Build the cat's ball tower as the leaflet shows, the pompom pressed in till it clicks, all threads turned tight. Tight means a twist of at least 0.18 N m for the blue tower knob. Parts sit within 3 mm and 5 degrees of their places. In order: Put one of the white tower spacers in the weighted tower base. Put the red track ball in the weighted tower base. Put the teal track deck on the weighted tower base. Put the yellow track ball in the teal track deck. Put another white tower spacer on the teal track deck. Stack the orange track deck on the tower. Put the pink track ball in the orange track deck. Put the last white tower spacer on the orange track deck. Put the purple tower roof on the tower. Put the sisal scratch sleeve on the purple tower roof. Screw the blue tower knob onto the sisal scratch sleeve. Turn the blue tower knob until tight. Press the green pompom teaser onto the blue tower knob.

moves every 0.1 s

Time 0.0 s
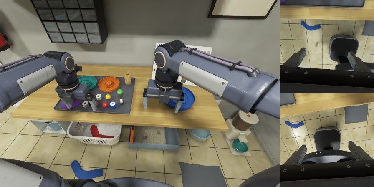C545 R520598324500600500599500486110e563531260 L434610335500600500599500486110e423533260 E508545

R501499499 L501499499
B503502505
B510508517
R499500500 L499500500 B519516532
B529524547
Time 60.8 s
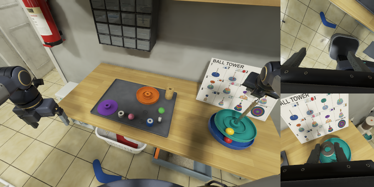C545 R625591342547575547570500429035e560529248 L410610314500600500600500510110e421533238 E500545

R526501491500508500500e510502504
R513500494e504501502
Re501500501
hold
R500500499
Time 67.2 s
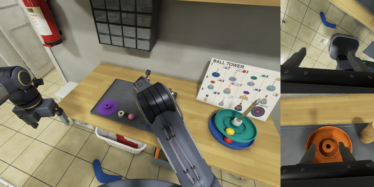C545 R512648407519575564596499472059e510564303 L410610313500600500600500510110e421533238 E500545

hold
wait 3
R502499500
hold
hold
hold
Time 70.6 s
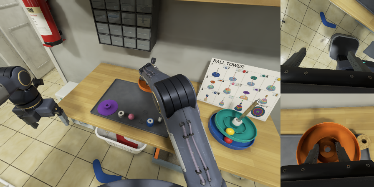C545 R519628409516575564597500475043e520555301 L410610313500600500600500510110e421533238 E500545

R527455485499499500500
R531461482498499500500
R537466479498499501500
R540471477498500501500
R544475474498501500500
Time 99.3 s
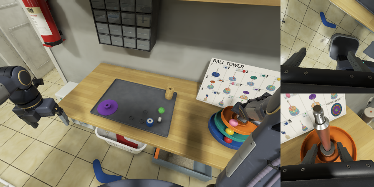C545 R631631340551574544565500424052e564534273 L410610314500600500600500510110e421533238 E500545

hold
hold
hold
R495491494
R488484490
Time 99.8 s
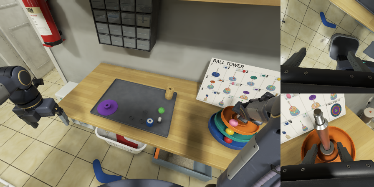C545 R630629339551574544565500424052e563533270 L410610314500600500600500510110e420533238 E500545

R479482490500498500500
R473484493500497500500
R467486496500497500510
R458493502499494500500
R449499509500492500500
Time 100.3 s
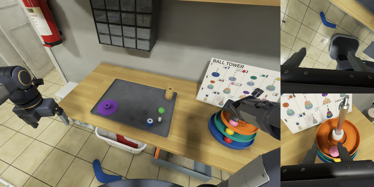C545 R612623338547574547571500429052e556529257 L410610314500600500600500510110e420533238 E500545

R445502512500491500500
R444503512500491500500
R446503512500491500500
R445503512500490500500
R445503512500491501500e483501498
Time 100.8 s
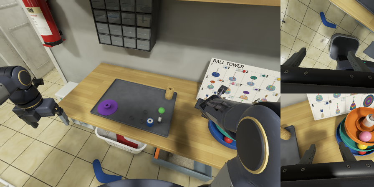C545 R581624345539574555582499443062e540529257 L410610314500600500600500510110e421533238 E500545

R445503511500491501500
R446503511500491501500
R444503512500490501500
R445503512500490500500
R446502511500491500500
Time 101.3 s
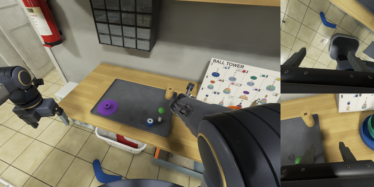C545 R551626352529574560590499457062e529531257 L410610314500600500600500510110e421533238 E500545

R446502511500491501500
R445503511500490501500
R447503511500491500500
R445502511500490500500
R445502511500490501500
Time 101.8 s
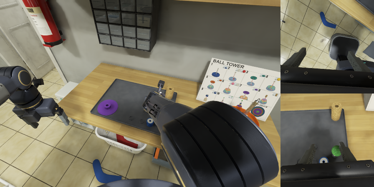C545 R520628359518574564597499474062e519535260 L410610314500600500600500510110e421533238 E500545

R447502511500491501500
R447503511500491500500e487508512
R444503511501490500500e486509513
R446502511500491501500e486510513
R446502511500491501500e486512514
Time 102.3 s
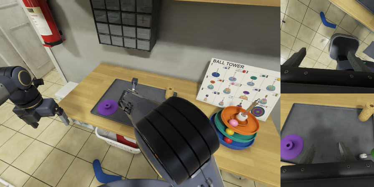C545 R490630366506575566600500491062e511540267 L410610314500600500600500510110e421533238 E500545

R445502511500490501500
R446502510500490500500
R448502510501491500500
R446504511501491501500
R447508512500491501500
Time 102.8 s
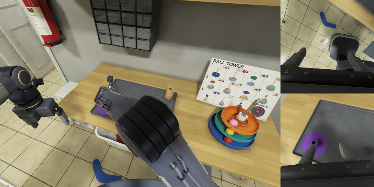C545 R459632372495574567600500508062e502549276 L410610314500600500600500510110e421533238 E500545

R452516514500492500500
R463529515500493500500
R475537515501495501500
R488532511
R497522506
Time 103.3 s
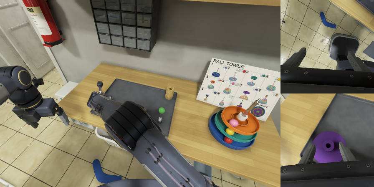C545 R444648379489574566599500516062e493564286 L410610313500600500600500510110e421533238 E500545

R501511503
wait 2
R501499499
R501499499
R501501500
R501507503
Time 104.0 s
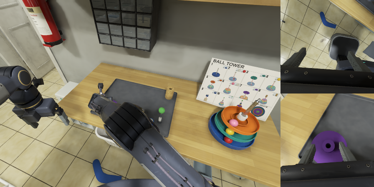C545 R444650380489574566599500517062e491567287 L410610314500600500600500510110e421533238 E500545

R501515507
R500522511
R500525511
R500522507
R500515502500500500460
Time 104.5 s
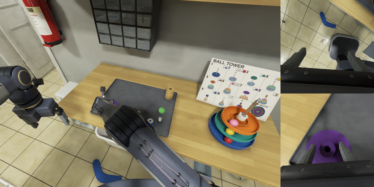C545 R444662385489574566599500516062e489576292 L410610313500600500600500510110e421533238 E500545

R501507500500500500460
R501502500500500500460
hold
hold
R501499499500500500460
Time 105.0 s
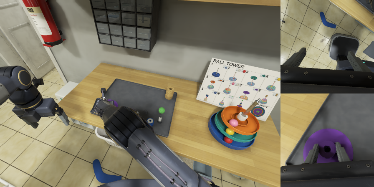C545 R443664386489574566599500516043e488578293 L410610313500600500600500510110e421533238 E500545

R501499499500500500490
R501499499500500500490
R501499499500500500490
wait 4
R502499499
hold
hold
R501497499
R501489499
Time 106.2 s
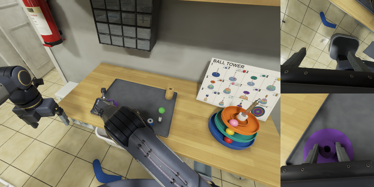C545 R444664386489575566599500516043e488577293 L410610313500600500600500510110e421533238 E500545

R501477499
R501461498
R502450498
R507444498500499500500
R513446498
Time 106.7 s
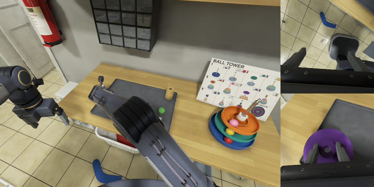C545 R446640385489574566598500517043e495565291 L410610313500600500600500510110e421533238 E500545

R520449496499499500500
R527453494
R536459493499499500500
R542465491
R547473490499500500500
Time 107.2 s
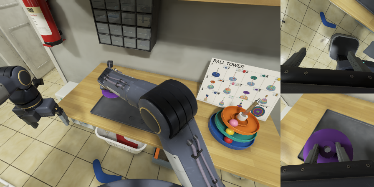C545 R464617382487575564598500519043e513547285 L410610313500600500600500510110e421533238 E500545

R551478490
R553482490499500500500
R553484489498501499500
R553485488
R554485488499502500500
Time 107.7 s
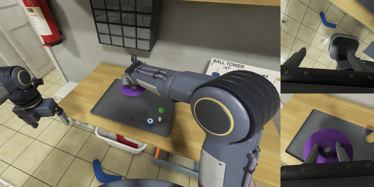C545 R492608376488577563598500518043e535535277 L410610314500600500600500510110e421533238 E500545

R554485488499503500500
R553485488500504500500
R554485487500506500500
R554485486500508500500
R553485486500509499500
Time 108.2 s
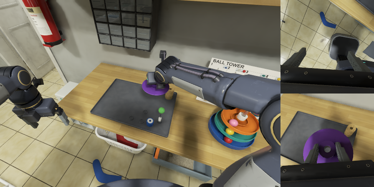C545 R521600369495577564600501508043e555530265 L410610314500600500600500510110e421533238 E500545

R552484487500510499500
R554484486500512500500
R553485485500513500500
R554484485501514500500
R555484485501515500500
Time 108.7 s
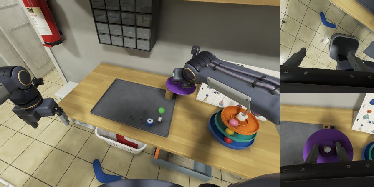C545 R551592361510576564599501484043e570531253 L410610314500600500600500510110e421533238 E500545

R555485485501516499500
R555484485501518499500
R556484485501518499500
R555485486501518499500
R554488486501518500500
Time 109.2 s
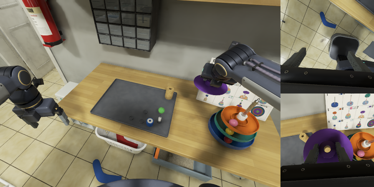C545 R581585353531575558588500453043e581535244 L410610314500600500600500510110e421533238 E500545

R555490485501517500500
R556496485501515499500
R557501485501515499500
R554507486500513499500
R553511486500511499500
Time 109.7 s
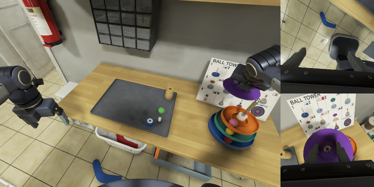C545 R611586346546575548572500431043e584537240 L410610314500600500600500510110e421533238 E500545

R553514486500509499500
R548515487501507500500
R537513490501505500500e499499502
R525508493500503500500
R512503496
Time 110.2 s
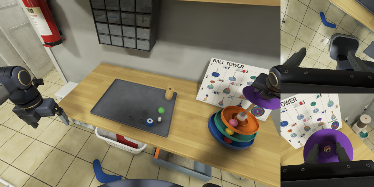C545 R632593341550575543565500424043e583536240 L410610314500600500600500510110e420533238 E500545

R503500498
hold
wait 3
R498500500
hold
hold
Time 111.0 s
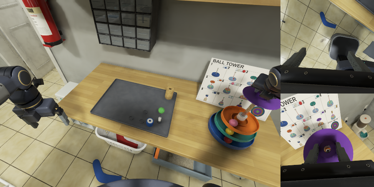C545 R632593341551575543565500424043e583536241 L410610314500600500600500510110e420533238 E500545

hold
R499505498
R499512498
R499516499
R499519499
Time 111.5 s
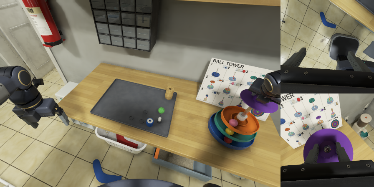C545 R632599341551575543565500424043e582535242 L410610314500600500600500510110e420533238 E500545

R500524499
R499530499
R498536498
R498541498
R498537498
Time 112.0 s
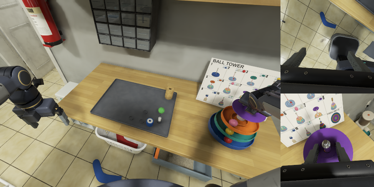C545 R632618341551574544565500424043e574532254 L410610314500600500600500510110e420533238 E500545

R498528498
R498519498
R498513498500500500513
R498506498
R498502498
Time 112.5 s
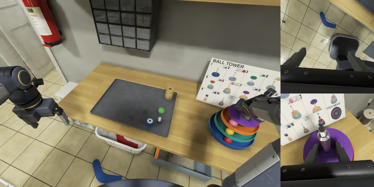C545 R632626341551574544565500424050e569533265 L410610314500600500600500510110e420533238 E500545

hold
hold
hold
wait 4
R501499499
hold
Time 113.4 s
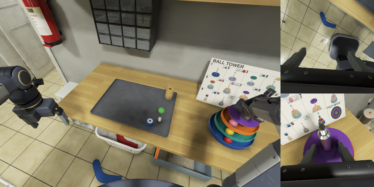C545 R632626341551574543565500424056e569533264 L410610314500600500600500510110e421533238 E500545

hold
hold
R495492494
R488484491
R475481495500499500500
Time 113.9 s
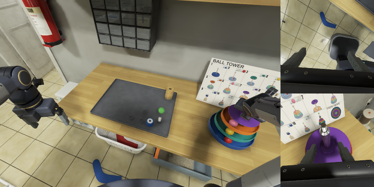C545 R628622339551574544565500424056e571532258 L410610314500600500600500510110e421533238 E500545

R464483504500497500516
R460492518500495500500e491497502
R459502530500494500500
R458509536500493500500
R459510535500493500500
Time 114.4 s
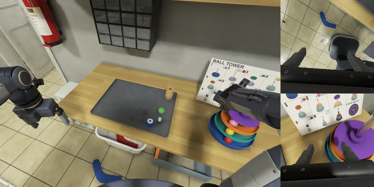C545 R606622352546574549573500431072e563531261 L410610314500600500600500510110e421533238 E500545

R458510535500493500500
R458509535500493500500
R460509534500494501500
R460508534501493501500
R459508535501493500500
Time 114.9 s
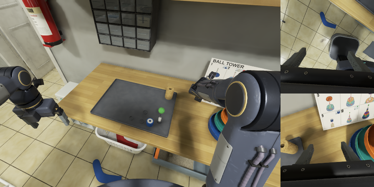C545 R583627372540574554581500441072e549534278 L410610314500600500600500510110e421533238 E500545

R459508534500493500500
R459509534500493500500
R459509535500493501500
R460509535501493501500
R461510534501493500500
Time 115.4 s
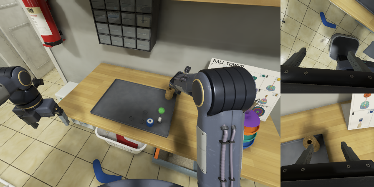C545 R560632392532574559588500452072e540542292 L410610313500600500600500510110e421533238 E500545

R464515532500494500500
R472521529500495500500
R484523521
R496520511
R501511503
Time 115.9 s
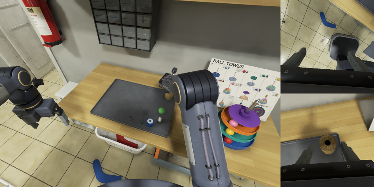C545 R550643404529575560590500457072e534553304 L410610313500600500600500510110e421533238 E500545

hold
R501499499
hold
R501500500
R503506502
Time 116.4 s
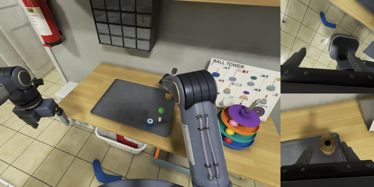C545 R551644404529574560590500457072e534554305 L410610313500600500600500510110e421533238 E500545

R504514506
R506522509
R507526510
R505522507
R503516503501499500460
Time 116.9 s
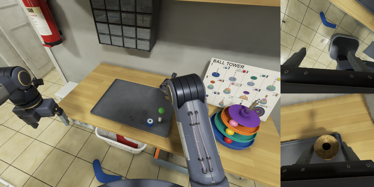C545 R553656409529574560590500457072e532562312 L410610313500600500600500510110e421533238 E500545

R501508500501499500460
R500503499500500500460
hold
hold
R501500499500500500460
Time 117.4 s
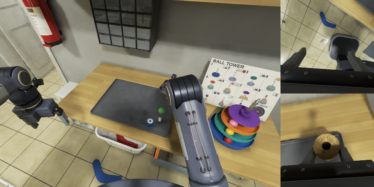C545 R553657409529574561590500457052e532564313 L410610313500600500600500510110e421533238 E500545

R501500499500500500490
R501500499500500501490
R501500499500500501490
R501500499500500500500
hold
hold
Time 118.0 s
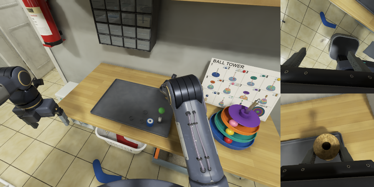C545 R553657409529574561590500457052e532564313 L410610313500600500600500510110e421533238 E500545

hold
hold
R501490499
R502479498
R507464493500501500500
R514456487500502500500
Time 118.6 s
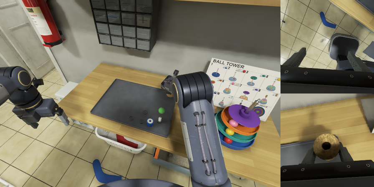C545 R556646407529574560590500456052e535558310 L410610313500600500600500510110e421533237 E500545

R522455481500504500500
R528461476500505500500e522473474
R532461473500505500500
R532462473500505500500
R531463473500506500500
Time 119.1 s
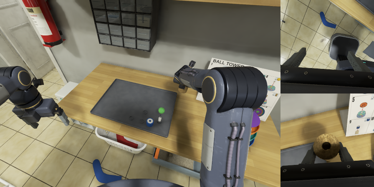C545 R571625394534574557586500449052e547543294 L410610313500600500600500510110e421533238 E500545

R532462473500506500500
R531463473500505500500
R532462473500505500500
R531463473500506500500
R530463474500506500500
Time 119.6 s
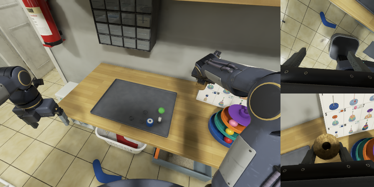C545 R587605379540575554580501440052e559534276 L410610314500600500600500510110e421533238 E500545

R531463474500505499500
R532462473500505499500
R531462472500506500500
R531463472500506500500
R533467472500506500500
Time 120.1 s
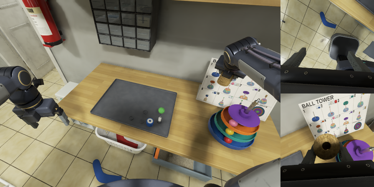C545 R604585365545574549574500432052e569532260 L410610314500600500600500510110e421533238 E500545

R537472469500506500500
R539483466500505500500
R540495464500505500500
R539507465500505499500
R537514468500504499500
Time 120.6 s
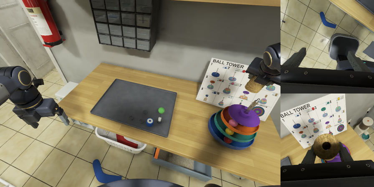C545 R625582347550574545567500426052e579534245 L410610314500600500600500510110e420533238 E500545

R528514475500503500500
R518510483500502500500
R508505492
R502501497
hold
hold
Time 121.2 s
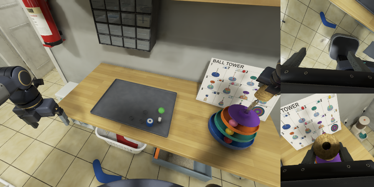C545 R632586341551574544565500424052e581535240 L410610314500600500600500510110e420533238 E500545

R499506499
R498513499
R498518499
R499522499
R500529499
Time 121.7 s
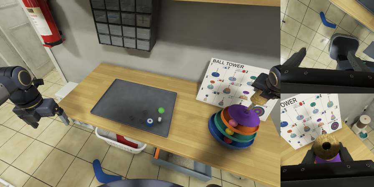C545 R632594341551574544565500424052e581535242 L410610314500600500600500510110e420533238 E500545

R500534499
R499535499
R499532499
R499524498
R500515498500500500514
